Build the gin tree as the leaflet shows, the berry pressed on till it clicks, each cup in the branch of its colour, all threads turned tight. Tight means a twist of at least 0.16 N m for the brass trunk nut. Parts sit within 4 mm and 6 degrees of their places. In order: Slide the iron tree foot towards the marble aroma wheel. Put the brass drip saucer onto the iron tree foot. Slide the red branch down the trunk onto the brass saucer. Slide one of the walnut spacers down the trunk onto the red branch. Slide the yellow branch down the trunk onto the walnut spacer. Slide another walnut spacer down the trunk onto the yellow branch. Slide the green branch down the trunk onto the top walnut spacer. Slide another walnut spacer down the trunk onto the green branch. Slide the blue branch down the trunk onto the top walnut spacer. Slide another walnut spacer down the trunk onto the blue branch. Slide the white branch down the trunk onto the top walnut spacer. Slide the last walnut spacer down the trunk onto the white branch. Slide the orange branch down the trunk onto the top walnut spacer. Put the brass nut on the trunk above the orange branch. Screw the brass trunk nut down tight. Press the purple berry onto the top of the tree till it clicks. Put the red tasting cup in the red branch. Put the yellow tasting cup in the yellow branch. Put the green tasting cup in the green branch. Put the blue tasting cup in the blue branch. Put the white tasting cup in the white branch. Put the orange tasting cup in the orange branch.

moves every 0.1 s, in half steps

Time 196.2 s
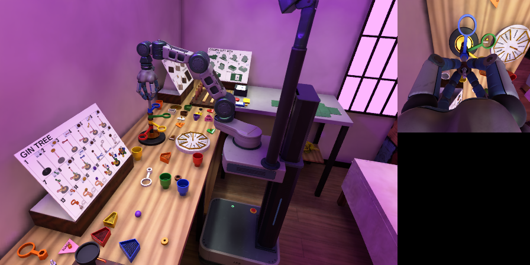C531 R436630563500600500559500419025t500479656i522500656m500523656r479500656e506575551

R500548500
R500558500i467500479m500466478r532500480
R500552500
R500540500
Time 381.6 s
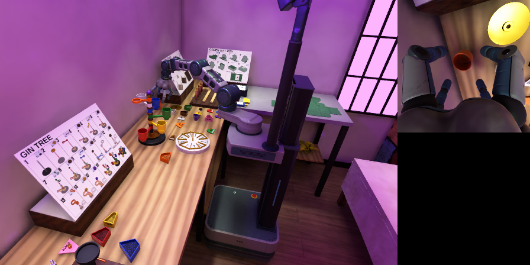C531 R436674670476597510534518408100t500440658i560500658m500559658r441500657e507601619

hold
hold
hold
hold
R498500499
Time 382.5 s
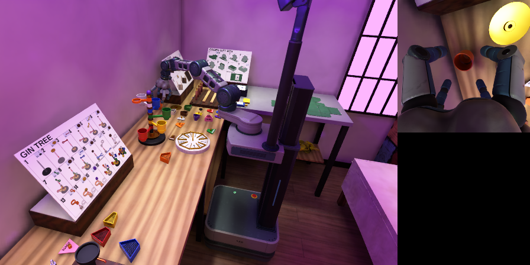C531 R436674670476597510534518408100t500440658i560500658m500559658r441500657e506601619

R497508501t500507500i493500500m500493500r507500500
R495518502t500512500i488500500m500488500r512500500
R492526503t500512500i488500500m500488500r512500500
R490530502t500502499i496500499m500496499r504500499
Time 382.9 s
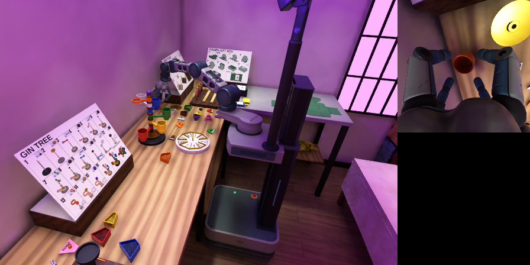C531 R435678671476597510534518408079t500452658i550500658m500549658r451500657e506604619

R490536502t500511498i483500497m500483497r517500497
R492540503t500504499i494500499m500494499r506500499
R495534502t500514497i481500495m500481495r519500496
R497524501t500498501i504500501m500505501r495500501
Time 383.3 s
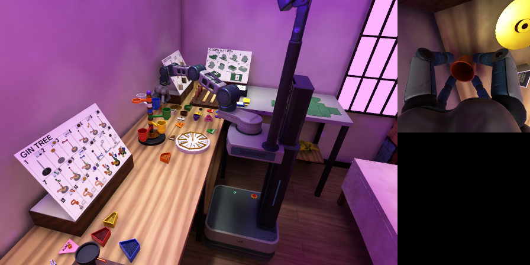C531 R433686671476597510534518408056t500461655i537500655m500536655r464500655e504609620

R500512500
Rr489500503
Rt500497501r495500501
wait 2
Rt500511500i489500500m500489500r512500500
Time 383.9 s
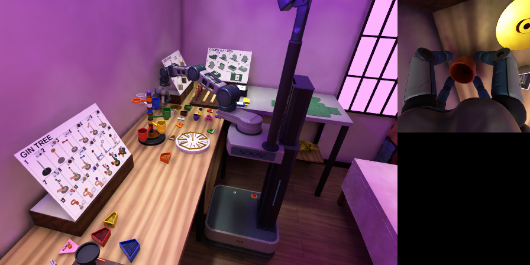C531 R433687671476597510534518408072t500454658i545500657m500545657r454500657e504609620

Rt500506498i491500498m500491498r509500498
Rt500504500i497500500m500497500r503500500
Rt500505500i496500500m500496500r504500500
Rt500503501
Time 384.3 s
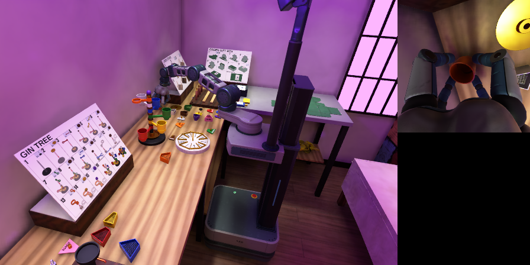C531 R433687671476597510534518408058t500462657i538500657m500538657r461500657e504609620

Rt500504501
Rt500504499i494500499m500494499r506500499
Rt500512495i484500494m500484494r516500494
R500494500t500516493i477500490m500477490r524500490
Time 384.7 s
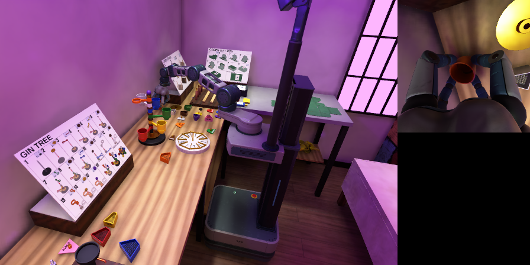C531 R433687671476597510534518408049t500466657i534500657m500534657r466500657e504609620

R500480500t500512495i482500492m500481492r519500492
R502456494500498500500t500510497i483500494m500483494r517500494
R504432484
R511418463500494500500t500511496i483500493m500482493
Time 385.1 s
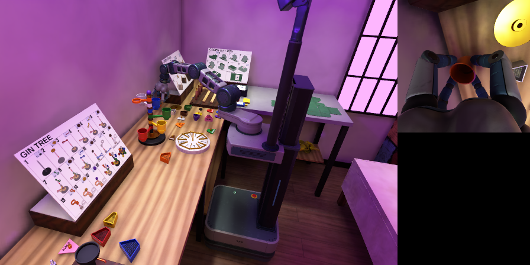C531 R433678670476596510534518408048t500467656i533500656m500533657r466500656e505604619

R520416435498490499500
R523418414499486497500t500510497i484500494m500483494r516500494
R513420406499486497500
R499422404499486497500
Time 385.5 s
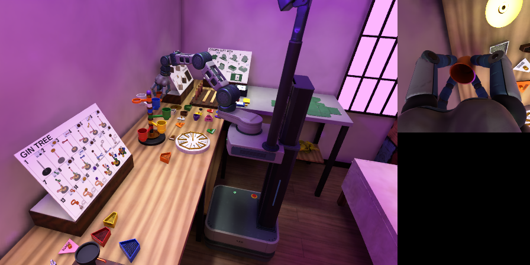C531 R437661654475597508542518411048t500467657i533500656m500533657r466500656e511585608

R490422405501486498500
R483424404501486498500m500484494
R477424404501488498500t500509497r515500495
R473426404501488498500i485500495m500485494
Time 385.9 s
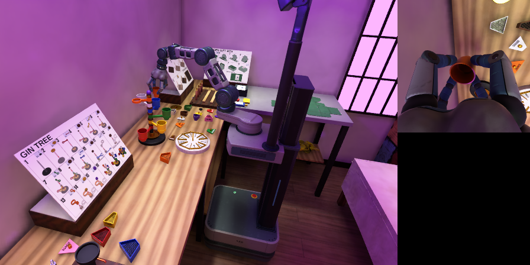C531 R434647637475597507550519415048t500467657i533500656m500533657r466500656e513577596

R470426405501488498500
R470426405501486498500
R467426406501486498500
R473440419500490500500
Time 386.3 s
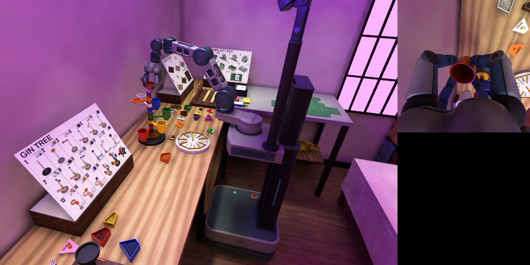C531 R427629614475597506558519421048t500467657i533500657m500534657r466500656e511576587

R482462445500494500500
R490478466500496500500
R493484471500496500500
R491484468500494500500
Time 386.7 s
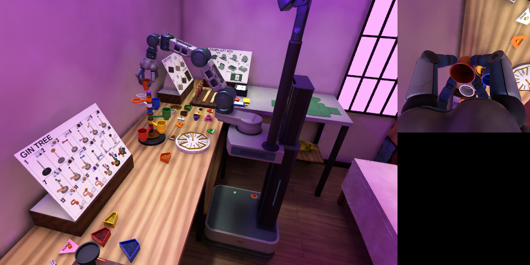C531 R424622605475597505561520423048t500467657i533500657m500534657r466500656e508576583

R491482470e486516514
R491482475500496500500t500508497i486501494r514501495e486528522
R489476448500494500500e481532505
R485466410498488499500e469528465
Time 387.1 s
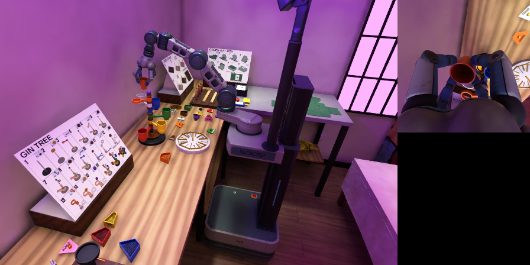C531 R422619599475597505564520425048t500467657i533500656m500533657r466500656e504581585

R481466384498484499500t500509497i485501494r515501494e465516438
R483476374498484499500t500510496i483501493m500483493r517501493e474508433
R491494386497486501500e492498447
R498510395497486501500i482501493m500482492e510490461
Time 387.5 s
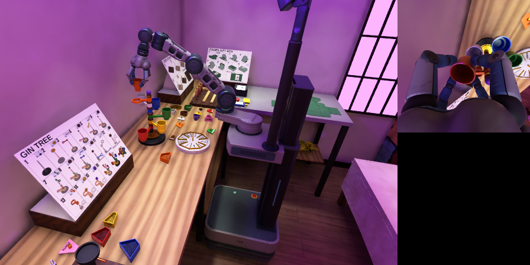C531 R419613572475597500572519433047t500467656i533500656m500533657r466500656e499583573

R504518417497490501500t500511496i481501492m500480491r519501492e516490476
R505516441497492501500t500513496i479501491m500479491r521501492
R506510470i478501490m500478490r521501491
R503506488i478501491
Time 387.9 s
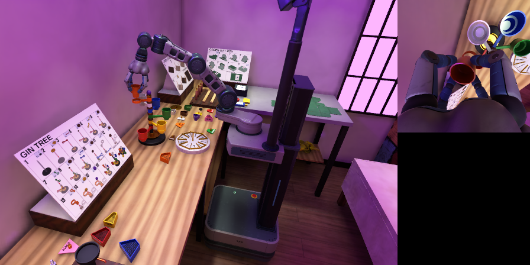C531 R419616559474597498576518437047t500467656i533500656m500533656r467500656e502582569

Ri479501491m500479491r521501492
Rt500512496i480501492r520501492
Ri480501492m500480492r519501493
hold
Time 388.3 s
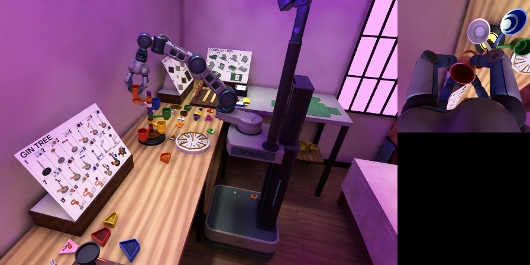C531 R419616559474597497576518437047t500467656i533500656m500533656r467500656e502582569

Rt500511496i481501492m500481492r518501493
R500506500499500497500
R500514500500500496500i482501493r518501493e493502491
R498526499500500496500e497500492
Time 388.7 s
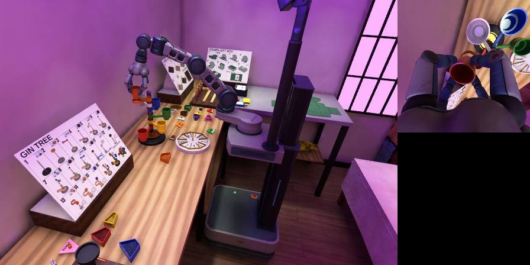C531 R419619559476597497576517437047t500467656i533500656m500533656r466500656e501582568

R498534499499500497500e502508496
R499536502e503514508
R501530503e506514511
R502522501e505510509
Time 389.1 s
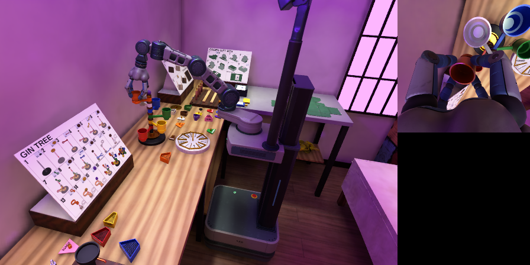C531 R419626559477597497576516437047t500467656i533500656m500533656r466500656e502585569

R501516498e504510506
R501508498
hold
hold
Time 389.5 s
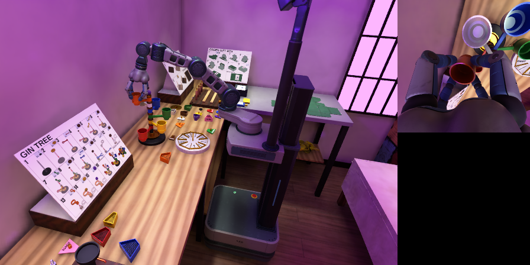C531 R419627559477597496576516437047t500467656i533500656m500533656r466500656e502586570

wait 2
Rt500507498i488501496m500487496r512501496
Rt500502499i497500499m500497499r503500499
Rt500498500i502500500m500502500r498500500
Rt500497500i504500500m500503500r497500500
R500502500t500493500i507500500m500506500r494500500
Rt500489500i510500500m500511500r490500500
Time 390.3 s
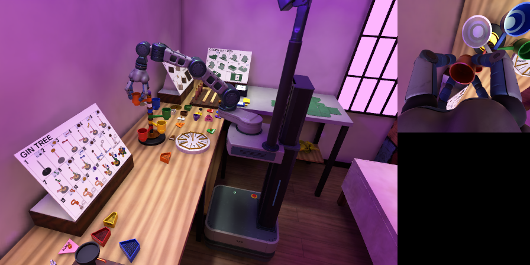C531 R419627559477597496576516437053t500464657i536500656m500536657r464500657e502587570

Rt500492501i508500501m500509501r492500501
hold
R502494501
R504478502
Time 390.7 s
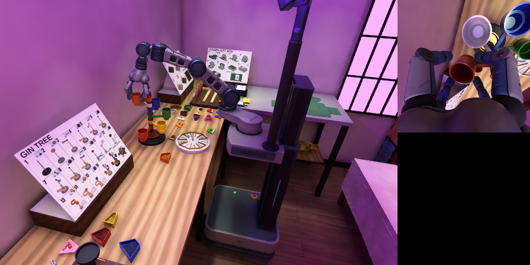C531 R419627559477597496576516437071t500455657i545500657m500545657r455500657e502586570

R510456502
R517424501
R532402502
R559404503e536452487
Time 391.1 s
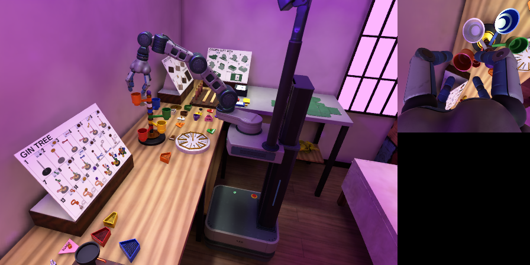C531 R423613559477597496576516437072t500455658i545500657m500545658r455500658e503580567

R584418500e565446501
R595430485
R587442473501500498500
R560460471
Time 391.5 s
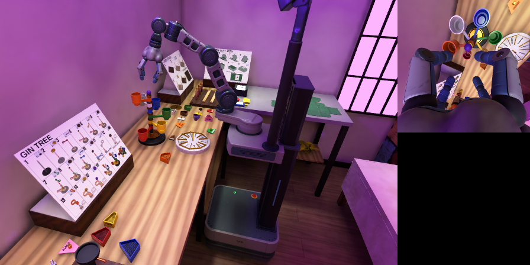C531 R441597556476597497576516437072t500455658i545500657m500545658r455500658e518569568

R532476474
R514490488
hold
R501500498
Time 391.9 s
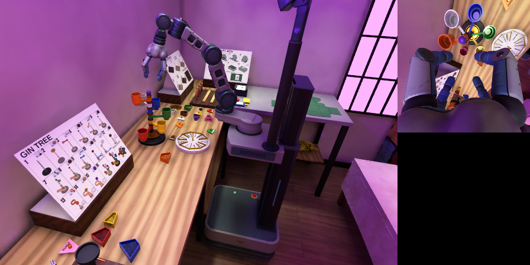C531 R446594553477597497576516437072t500455658i545500657m500545658r455500658e521568567

hold
hold
hold
hold
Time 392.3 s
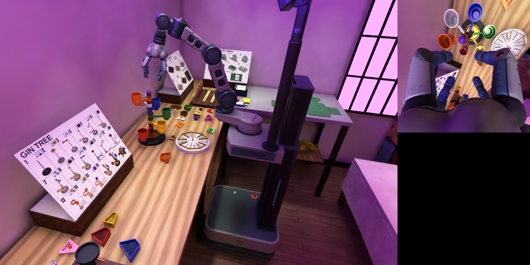C531 R446594553478597497576515437072t500455658i545500657m500545658r455500658e521568566

hold
hold
hold
hold
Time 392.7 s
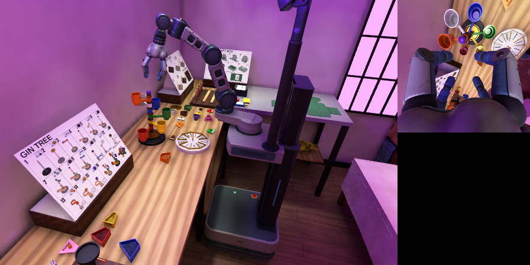C531 R446594553478597497576515437072t500455658i545500657m500545658r455500658e521568566

hold
hold
hold
hold
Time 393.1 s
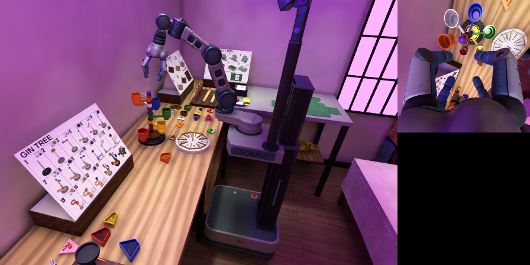C531 R446594553477597497576515437072t500455658i545500657m500545658r455500658e521568566

done
